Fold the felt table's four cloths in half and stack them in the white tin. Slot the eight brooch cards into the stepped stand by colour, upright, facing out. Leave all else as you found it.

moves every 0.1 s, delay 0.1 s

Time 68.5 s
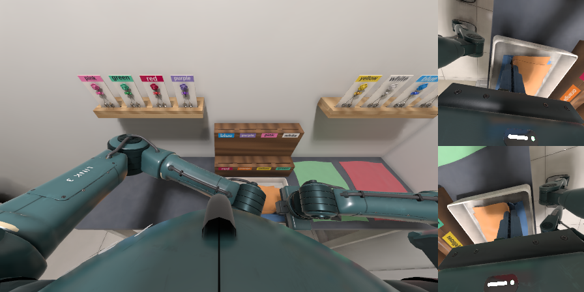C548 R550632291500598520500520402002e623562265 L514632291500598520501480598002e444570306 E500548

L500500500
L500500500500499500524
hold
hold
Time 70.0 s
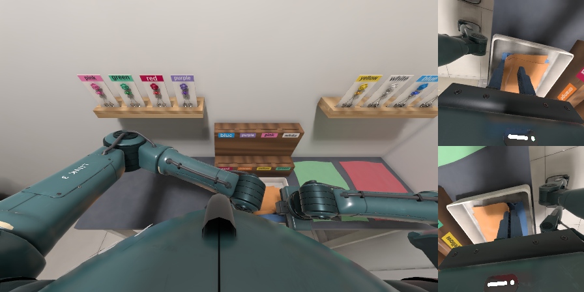C548 R550632291500598520500520402002e623562265 L514628292501599515500485599032e443567307 E500548

L500497514495500501500
L500499516495500500507
L500500516495500500500
L500500515495500500507
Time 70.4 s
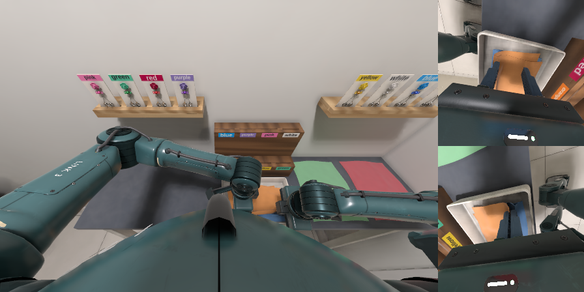C548 R550631291500598520500520402002e623562265 L514626298500600507500493600047e440565307 E500548

L499502514496500500500
L499505513496500500500
L500509509
L501511504
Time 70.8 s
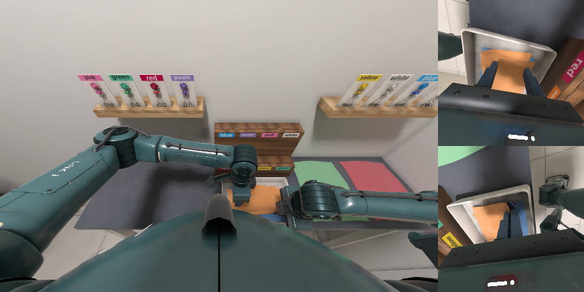C548 R551631291500598520500520402002e623562265 L514628304500600500500500600054e439565307 E500548

L500509501
L500506501
L500504501
hold
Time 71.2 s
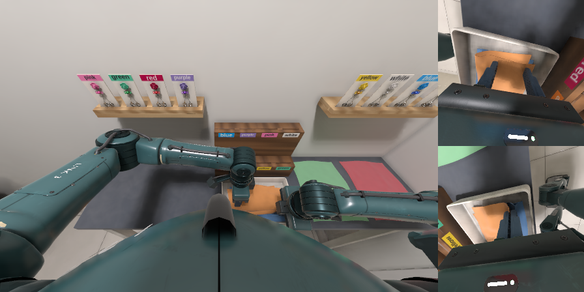C548 R551631291500598520500520402002e623562265 L514632305500600500501500600054e439567307 E500548

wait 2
L500500500
L500502500
L500504500
L500505500
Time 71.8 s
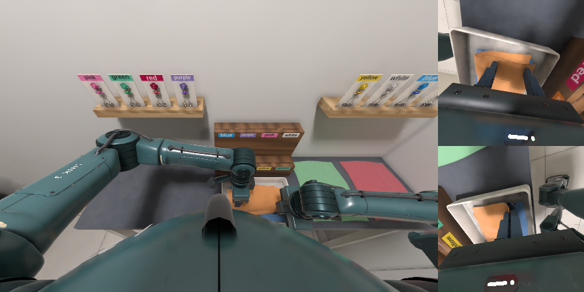C548 R550631291500598520500520402002e623562265 L514632305500600500501500600054e439567307 E500548

L500505500
L500505500
L500505500
L500505500
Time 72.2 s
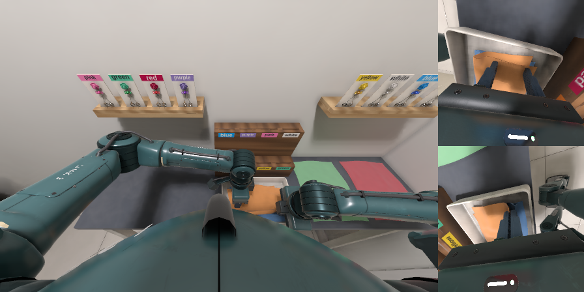C548 R550631291500598520500520402002e623562265 L514634305500600500501500600054e439568306 E500548

L500499500
hold
hold
hold
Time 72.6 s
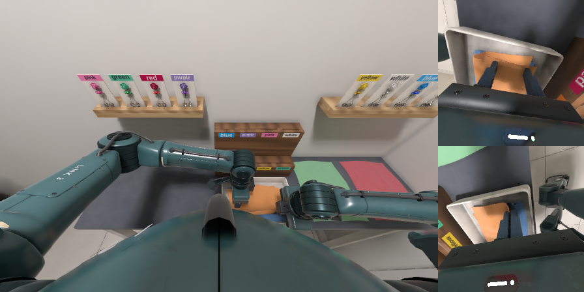C548 R550631291500598520500520402002e623562265 L514634305500600500501500600054e439568306 E500548

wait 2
L499500499
L499500498499499500500
L499501498499498500500
L499501498500498500500
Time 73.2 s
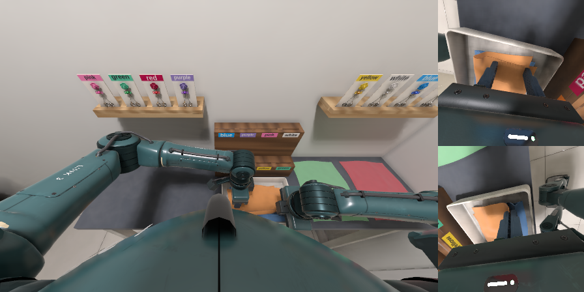C548 R550631291500598520500520402002e623562265 L514634304500600500500500600054e439569306 E500548

L499500497500498500500
L498500497500498500500
L499500497500498500500
L499501497500498500500
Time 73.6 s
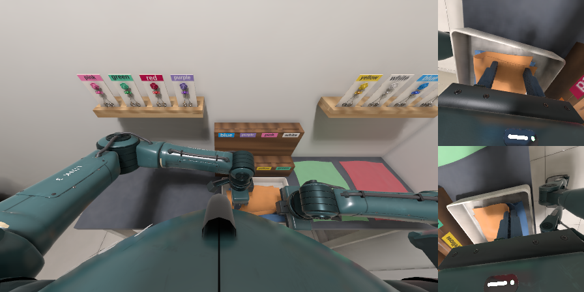C548 R550631291500598520500520402002e623562265 L513634303500600500497500600054e438569306 E500548

hold
hold
L500500500
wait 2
L501500502
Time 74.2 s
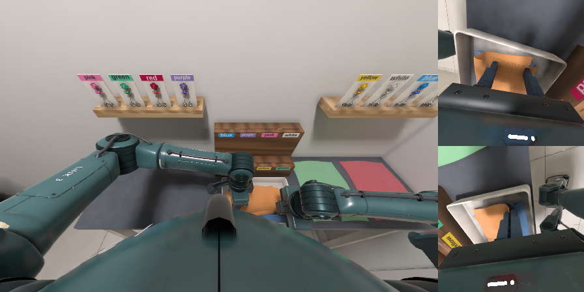C548 R550631291500598520500520402002e623562265 L513634302500600500495500600054e438569306 E500548

L501500503501501500500
L501500504501503500500
L502500504500503500500
L502500504500503500500
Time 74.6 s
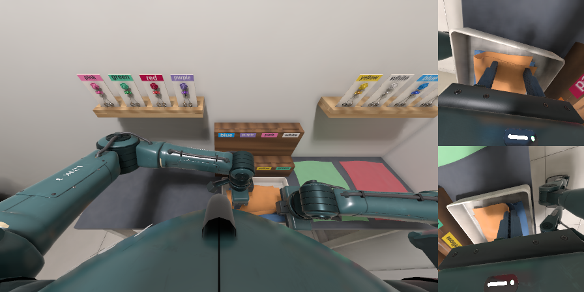C548 R550631291500598520500520402002e623562265 L513634304500600500498500600054e439569306 E500548

hold
L501500501500501500500
hold
hold
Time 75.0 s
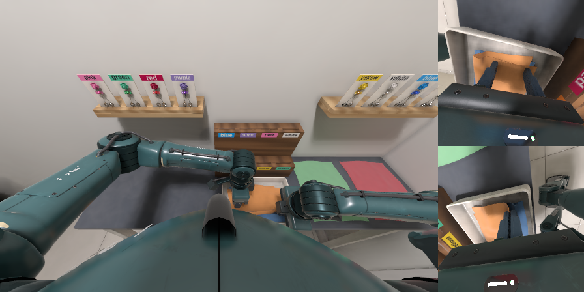C548 R551631291500598520500520402002e623562265 L514634305500600500500500600054e439569306 E500548

hold
R500500500500500500524
hold
hold
hold
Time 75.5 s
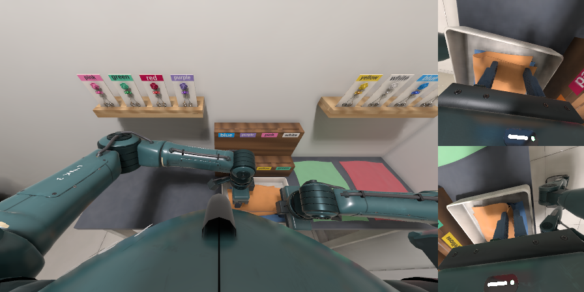C548 R550631291500598520500520402017e623562265 L514634305500600500500500600054e439569306 E500548

hold
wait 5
R500498500 L499497500
R500494500499500500500 L499493500
R500491499 L500488500
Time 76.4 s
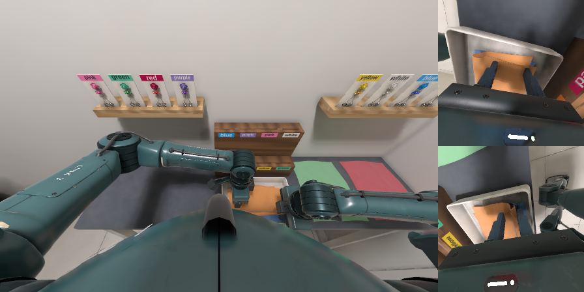C548 R550631291500598520500520402026e623562265 L514634304500600500500500600054e439568306 E500548

R500488500499500500500 L500484500
R500486502498500500500 L500480500500501500500
R500485505497500500507 L500479501
R500484510496500500500 L500482502
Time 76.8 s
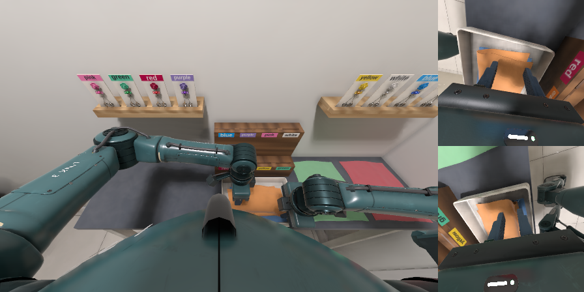C548 R550626291500598518500518402026e623560265 L514627305500600500500500600054e439565307 E500548

R500485514495500500509 L500484502500500500497
R500485516494500500500 L500485502
R500485517494500500505 L500485502
R500486517495500501500 L500486502
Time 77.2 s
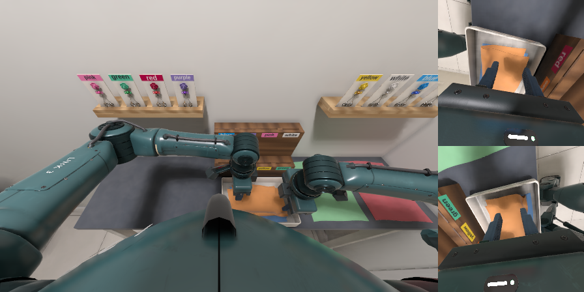C548 R551619296500599511500511401039e622556269 L514619305501600500501500600051e438562309 E500548

R500486517495500500504 L501486502
R500487515496500500500 L500487502
R500489513496500500500 L500489502
R500491510497500500500 L500492502
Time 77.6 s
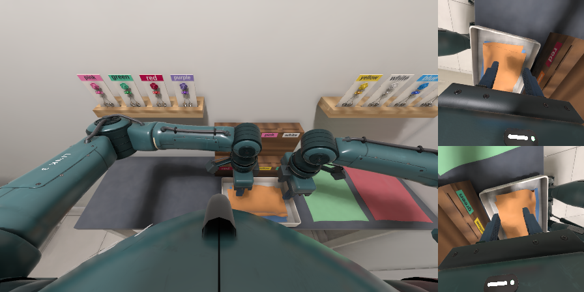C548 R551613304500600503500503400048e620554273 L514613306500600500501500600051e438559309 E500548

R500494506498500500500 L500495501
R500497503
R500499501500500500503 L500499500
hold
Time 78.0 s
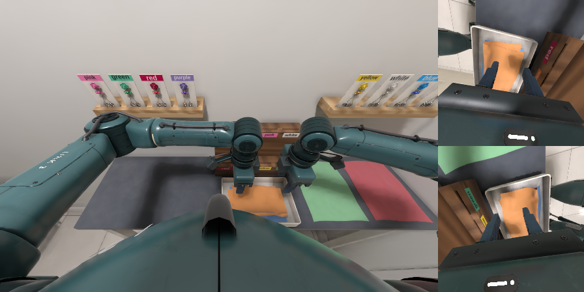C548 R551610307500600500500500400048e619553276 L514610307501600500501500600051e438558310 E500548

hold
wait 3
R499501501 L498500501 B500499500
R497501501 L497500501 B499498499
R495500502 L496500501 B499496498
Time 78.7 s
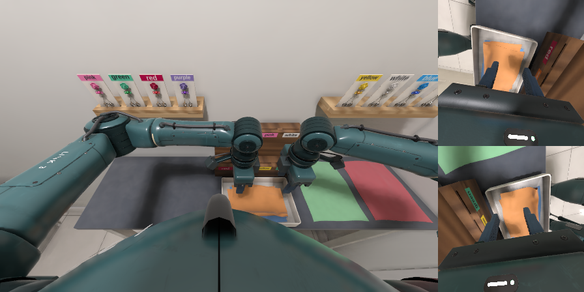C548 R551610307500600500500500400051e619554276 L513610307500600500501500600051e438558310 E500548

R494499502 L494500501500499500500 B499495498
R493500503 L492500502 B498494498
R491500503500499500500 L491500503 B498493497
R490500503 L490500503 B498492497
